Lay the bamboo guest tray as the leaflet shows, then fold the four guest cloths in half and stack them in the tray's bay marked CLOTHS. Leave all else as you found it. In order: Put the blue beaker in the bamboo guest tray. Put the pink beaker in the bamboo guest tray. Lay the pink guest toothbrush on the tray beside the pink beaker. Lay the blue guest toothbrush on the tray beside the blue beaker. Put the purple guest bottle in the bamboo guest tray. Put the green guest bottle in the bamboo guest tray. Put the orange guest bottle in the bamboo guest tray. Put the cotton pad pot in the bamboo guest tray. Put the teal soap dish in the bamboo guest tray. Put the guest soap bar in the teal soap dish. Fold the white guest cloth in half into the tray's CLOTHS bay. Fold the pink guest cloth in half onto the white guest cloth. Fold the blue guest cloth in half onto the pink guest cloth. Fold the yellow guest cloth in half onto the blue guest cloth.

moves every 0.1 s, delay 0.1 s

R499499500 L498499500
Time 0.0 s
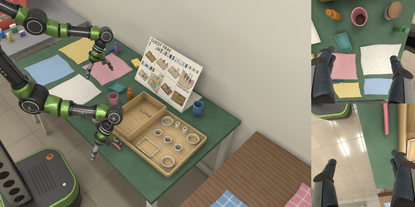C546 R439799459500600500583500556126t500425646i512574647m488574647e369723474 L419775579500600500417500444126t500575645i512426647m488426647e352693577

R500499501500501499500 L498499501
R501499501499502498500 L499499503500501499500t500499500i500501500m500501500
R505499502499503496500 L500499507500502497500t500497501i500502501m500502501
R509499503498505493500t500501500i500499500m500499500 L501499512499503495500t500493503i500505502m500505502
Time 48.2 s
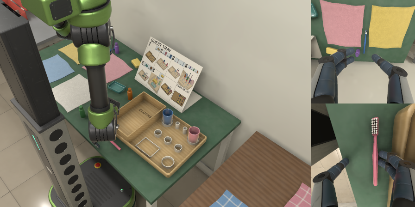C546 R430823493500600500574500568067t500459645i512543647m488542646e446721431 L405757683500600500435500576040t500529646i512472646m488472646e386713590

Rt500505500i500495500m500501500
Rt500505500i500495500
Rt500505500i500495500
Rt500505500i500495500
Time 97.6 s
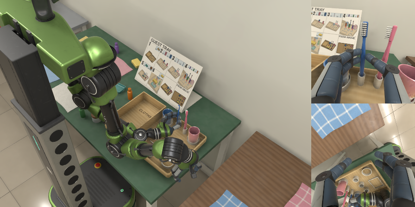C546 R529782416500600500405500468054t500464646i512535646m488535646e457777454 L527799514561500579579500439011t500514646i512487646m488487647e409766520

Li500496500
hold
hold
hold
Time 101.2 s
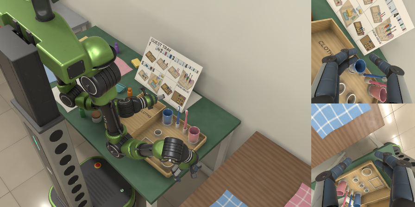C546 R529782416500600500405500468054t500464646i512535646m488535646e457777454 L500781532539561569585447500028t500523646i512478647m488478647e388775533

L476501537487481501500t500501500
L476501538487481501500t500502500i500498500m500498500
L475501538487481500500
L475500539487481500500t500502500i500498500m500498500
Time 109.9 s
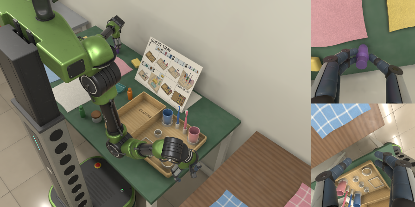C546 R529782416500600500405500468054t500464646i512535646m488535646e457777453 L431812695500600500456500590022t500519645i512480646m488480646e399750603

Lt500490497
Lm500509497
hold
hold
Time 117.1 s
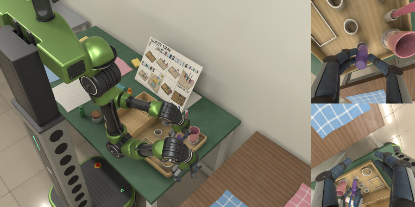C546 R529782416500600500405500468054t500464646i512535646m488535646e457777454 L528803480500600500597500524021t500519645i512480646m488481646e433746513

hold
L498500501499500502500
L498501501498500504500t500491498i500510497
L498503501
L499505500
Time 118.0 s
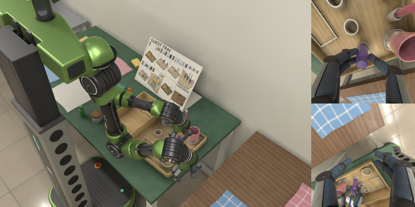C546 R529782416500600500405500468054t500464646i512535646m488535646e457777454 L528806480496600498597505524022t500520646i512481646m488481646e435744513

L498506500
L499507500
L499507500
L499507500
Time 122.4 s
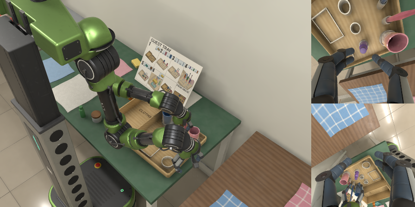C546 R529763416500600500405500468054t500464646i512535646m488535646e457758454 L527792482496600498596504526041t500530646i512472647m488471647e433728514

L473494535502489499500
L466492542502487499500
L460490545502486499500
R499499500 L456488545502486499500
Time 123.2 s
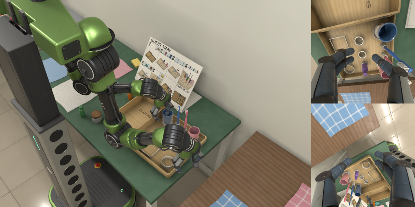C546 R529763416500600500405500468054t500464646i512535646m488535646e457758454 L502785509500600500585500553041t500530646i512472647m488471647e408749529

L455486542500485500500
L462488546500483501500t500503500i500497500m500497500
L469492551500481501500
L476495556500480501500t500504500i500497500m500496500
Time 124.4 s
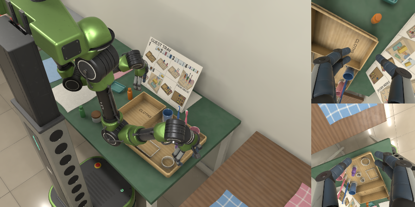C546 R530768432500600499413500451054t500464646i512535646m488535646e452759459 L477781563499600499531501595061t500540646i512462647m488462647e391757544

R491516561500477500500 L468499553501476500500
R488516561501477500500 L466499551501477500500t500504500i500496500m500496500
R484515560501477500500 L463499548501477500500
R480514558501477500500 L462499546501477500500t500504500i500496500m500496500
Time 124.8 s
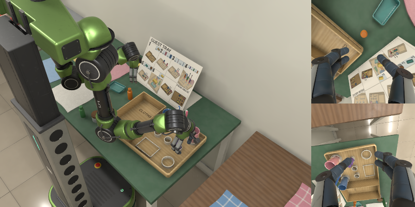C546 R527773452500600499429499430054t500464646i512535646m488535646e443759464 L467781580500600499505501600069t500544646i512458647m488458647e387757547

R476514556501477500500 L460499544500476500500
R473514554501477500500 L459499542500476501500t500504500i500496500m500496500
R470513552501477500500 L460498540501476500500
R469512551501477500500 L463499537501477499500t500503500i500496500m500496500
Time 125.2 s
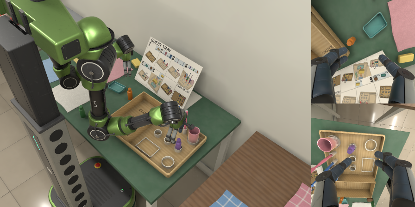C546 R520778470500600499449499414054t500464646i512535646m488535646e433759465 L454780594500600499478501598076t500548646i512454647m488454647e384758549

R469511551501477500500 L470500534501478496500
R470510551502477500500 L478501532501479494500t500503500i500497500m500497500
R472508553502477500500 L488502531501480491500t500502500
R474507555501477500500 L496502531501481489500t500502500i500497500m500498500
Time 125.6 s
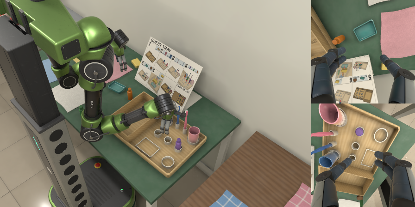C546 R510781487500600499473499404054t500464646i512535646m488535646e426757461 L447781606507600500455503589082t500550646i512451647m488451647e382758551

R475506557501477500500 L503502531501482486500i500498500m500498500
R474505558501478501500 L506502531501482485500t500502500i500497500m500497500
R472504557501478501500 L506501531501482485500t500502500i500498500m500498500
R468504556501478501500 L505500531502482485500t500503500i500498500m500498500
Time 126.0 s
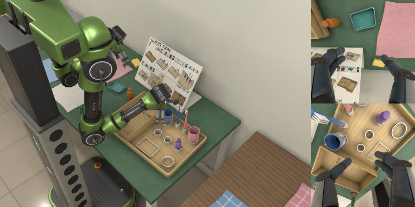C546 R502783506500600499499499400054t500464646i512535646m488535646e428758456 L449782616522598503439511578087t500552646i512448647m488449647e382758553

R464504554501479501500 L504499532502482485500
R461504552501479500500 L503499532501482485500t500502500i500498500m500498500
R457504548501479500500 L502498533501481485500m500498500
R454503546501480501500 L500497533501481485500t500502500i500497500m500497500
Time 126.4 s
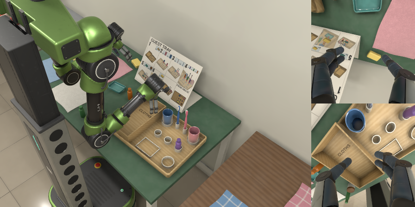C546 R490785523500600499523499403054t500464646i512535646m488535646e433758453 L451782627536593510427521565091t500554646i512447647m488447647e383757556

R450503542501480501500 L498496533501481485500
R448503539501480501500 L497496533501481485500t500503500i500497500m500497500
R445504535501480501500 L496496533501482485500m500498500
R443503532501481501500 L494495534501481486500t500502500i500498500m500498500
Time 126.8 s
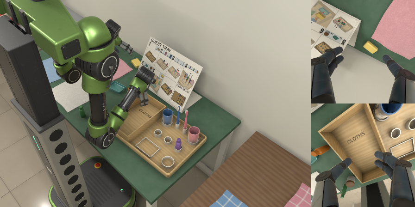C546 R476786535500600499542499409054t500464646i512535646m488535646e437758452 L451781637547586519420532550095t500557646i512444647m488444647e383757558

R441503528501481501500 L492494534501481486500
R439503524501481501500t500501500i500499500m500499500 L491494534501481486500t500502500i500498500m500498500
R438503520501481501500i500500501 L490494534501481486500
R437503516501481501500 L488493533501481486500t500503500i500498500m500497500
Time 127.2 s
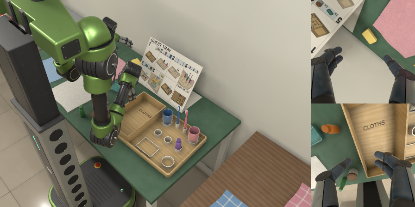C546 R455788545500600499562499422053t500464646i512534647m488535646e442759454 L448779650556577532417547531100t500559646i512442647m488442647e383756562

R436502512501481501500 L486493533501481486500
R435502508500482501500 L484493533501481486500t500502500i500497500m500498500
R435502504500482501500i500500499 L482492533500481486500
R435502500500482501500i500499499 L481492532500481486500t500502500i500497500m500498500
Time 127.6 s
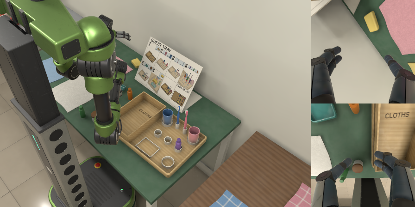C546 R434789549501600499577499437053t500464646i512535647m488534646e444759456 L444776661559568544421560514104t500561646i512440647m488440647e382756565

R435502496501482501500 L480492532500481486500
R435502492501482501500 L479492531501480486500t500502500i500498500m500497500
R436503487500483501500 L477491531501480486500
R438503485500483501500 L475492529500481486500t500502500i500498500m500498500
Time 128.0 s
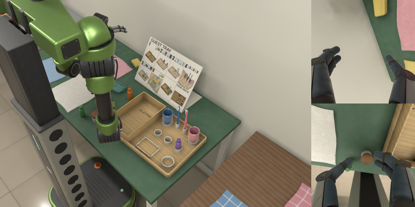C546 R413790547501600500589499454053t500464646i512534646m488534646e446759459 L438774672558558557430572497109t500563646i512438647m488437647e381755567

R444505484500485501500 L473492529500481486500
R452508484500487501500 L472492529500481487500t500502500i500498500m500498500
R463512487500490501500 L471492528500481487500
R474516490500493501500 L471492527500481487500t500502500i500498500m500498500
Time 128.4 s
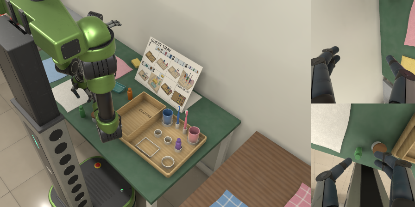C546 R397792543501600500595499468053t500464646i512534646m488534646e446759461 L429771683553550569444581483113t500566646i512435647m488435647e379755570

R485517493 L469493525500481486500
R493517495500498501500 L469493523500481487500t500502500i500498500m500498500
R497514497 L471494520500483488500
R499510498 L476494517500486490500
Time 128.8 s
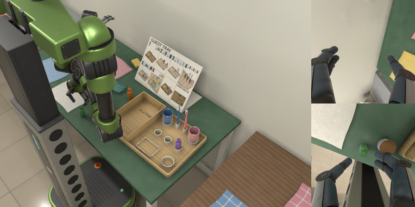C546 R393798541500600500596500472053t500464646i512534646m488534646e446759460 L419769691544543579462588473118t500568646i512433647m488433647e377754573

L482495512500489493500
R500502499 L487496508500493495500
L492497504500496497500
L496498501
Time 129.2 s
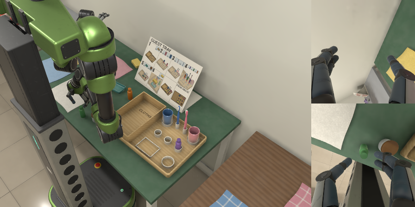C546 R393799541500600500596500472053t500464646i512534646m488534646e446759460 L414768695539541583471591469118t500568646i512433647m488433647e376754574

hold
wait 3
L501499498
L502499497
hold
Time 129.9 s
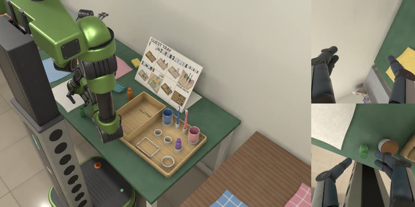C546 R393799541500600500596500472053t500464646i512534646m488534646e446759460 L413768695539540583471591469118t500568646i512433647m488433647e376754574

hold
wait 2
R500502499
R500505499t500501500
R500510498t500504499i500497500m500497500
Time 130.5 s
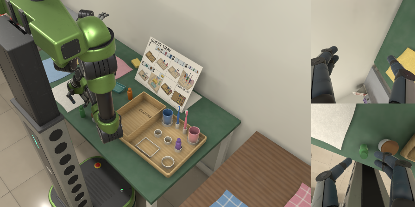C546 R393799541500600500596500472053t500464646i512534646m488534646e446759460 L414768695539540583471591469118t500568646i512433647m488433647e377754574

R501515498t500502500i500498500m500498500
R501520497t500503500i500497500m500497500
R501523498t500500501i500500501m500500501
R501523497t500504500i500497500m500497500
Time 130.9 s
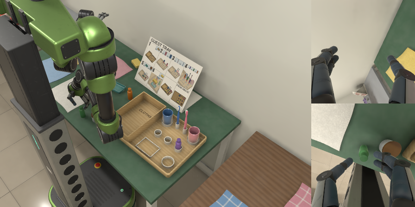C546 R393805541500600500596500472047t500468645i512532646m488532647e447759459 L414768695539540583471591469118t500568646i512433647m488433647e377754574

R501521498t500501500i500499500m500499500
R501517498t500499500
R500512498t500498500i500501500
Rt500499500
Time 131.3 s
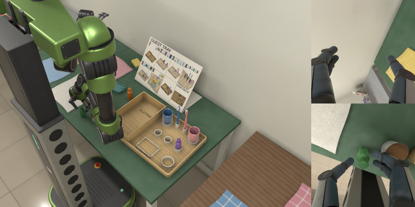C546 R393811541500600499596500472045t500469646i512530647m488531647e447759458 L414768695539540583471591469118t500568646i512433647m488433647e377754574

hold
hold
hold
Rt500504500i500496500m500496500
Rt500505500i500495500m500495500
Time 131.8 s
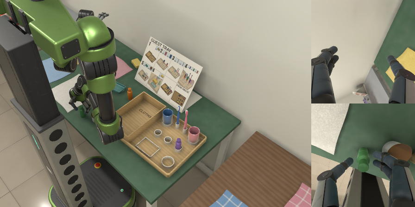C546 R393812541500600500596500472045t500468646i512531647m488530647e447759458 L414768695539540583471591469118t500568646i512433647m488433647e377754574

Rt500505500i500495500m500495500
Rt500505500i500495500m500495500
Rt500505500i500495500m500495500
Rt500505500i500495500m500495500
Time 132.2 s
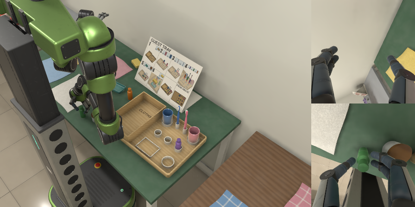C546 R393812541500600500596500472032t500475646i512524647m488524647e447759458 L414768695539540583471591469118t500568646i512433647m488433647e377754574

Rt500505500i500495500m500495500
Rt500505500i500495500m500495500
Rt500505500i500495500m500495500
Rt500500499i500500499m500495500
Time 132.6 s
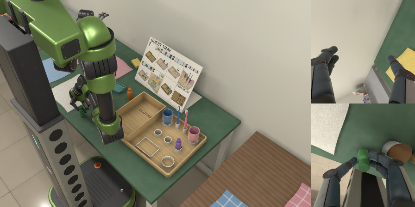C546 R393812541500600500596500472024t500479646i512520647m488519647e447759458 L414768695539540583471591469118t500568646i512433647m488433647e377754574

Rt500504499i500497499m500498499
Rt500508497i500494498m500495498
Rt500511496i500493498m500494497
Rt500508497i500494498m500495498
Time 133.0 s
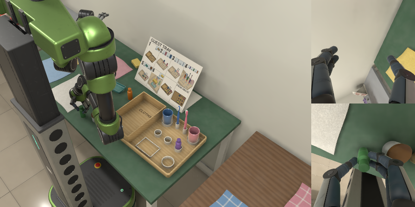C546 R393812541500600500596500472022t500480645i512520646m488518647e447759458 L414768695539540583471591469118t500568646i512433647m488433647e377754574

Rm500494498
Ri500493498
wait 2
R500497499t500508498m500493498
R500493499
R500486499i500492498
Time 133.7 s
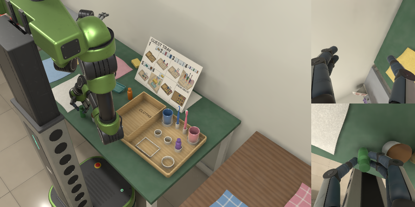C546 R393812541500600500596500472022t500480645i512520646m488519647e447759458 L414768695539540583471591469118t500568646i512433647m488433647e377754574

R500479499t500509497
R501471499
R502465498
R507464498500502500500m500492498
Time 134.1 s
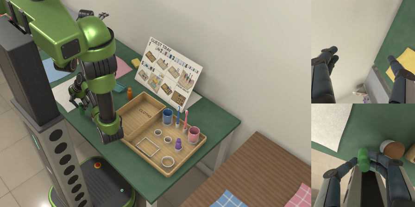C546 R393804541500600500596500472022t500480645i512520647m488518647e447759458 L414768695539540583471591469118t500568646i512433647m488433647e377754574

R513466498500505500500
R523471498500509500500t500510497i500491497m500492497
R533477497500513500500
R543484497500517500500
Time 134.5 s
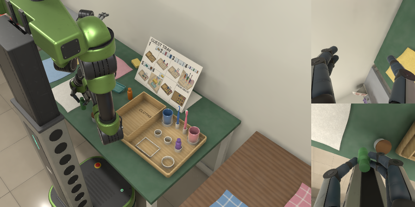C546 R398794541499600500594500466021t500480645i512520646m488518647e447759458 L414768695539540583471591469118t500568646i512433647m488433647e377754574

R551489497500520500500
R556492496500522499500
R558493496500523499500
R558494496500523499500
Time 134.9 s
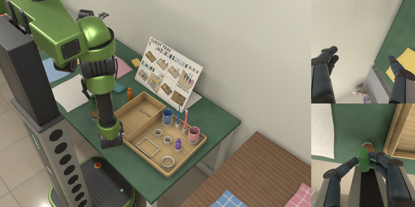C546 R417790540499600500582501443021t500480645i512520646m488518646e448758448 L414768695539540583471591469118t500568646i512433647m488433647e377754574

R558494496500523499500
R558494496500523499500
R559494496500523499500
R559495495500523499500
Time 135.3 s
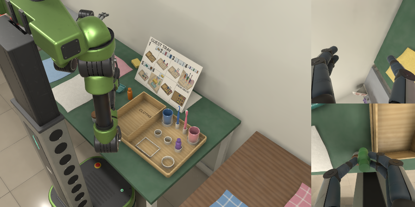C546 R436789539499600500565501424021t500480645i512520646m488518646e444757442 L414768695539540583471591469118t500568646i512433647m488433647e377754574

R558495494500523499500
R556495491500523499500
R554496487500523499500
R552497481500522499500
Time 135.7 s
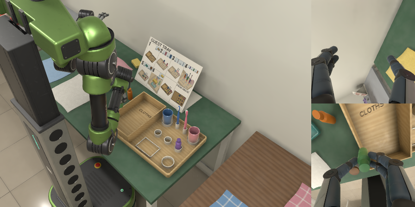C546 R454787536499600500543501410021t500480645i512520646m488518646e438756441 L414768695539540583471591469118t500568646i512433647m488433647e377754574

R550499476500522498500
R548500471500523498500
R546501468500523499500
R545501466500523499500
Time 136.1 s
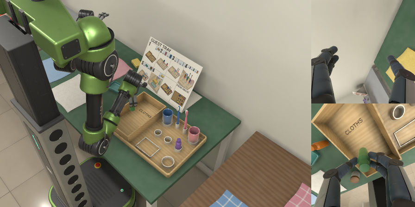C546 R470787528499600500519501402021t500480645i512520646m488518646e430755440 L414768695539540583471591469118t500568646i512433647m488433647e377754574

R545501466500523499500
R545501466499523499500
R545501466499523499500
R545502466499523499500
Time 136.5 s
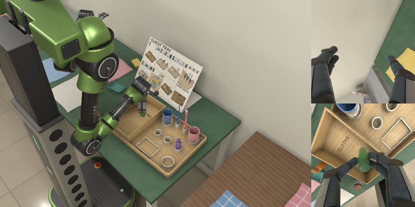C546 R485787517499600500493500400021t500480645i512520646m488518646e422754443 L414768695539540583471591469118t500568646i512433647m488433647e377754574

R546503465500522499500
R546505464500522499500
R546507463499521499500
R545510463499520499500
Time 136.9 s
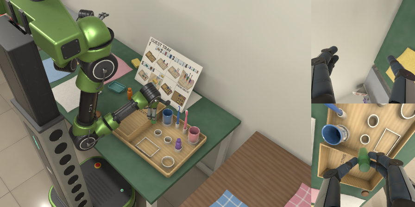C546 R499789506499600501469501405021t500480645i512520646m488518646e420755451 L414768695539540583471591469118t500568646i512433647m488433647e377754574

R542513465499518499500
R537516469499515499500
R529519475499512499500
R520521482500508499500
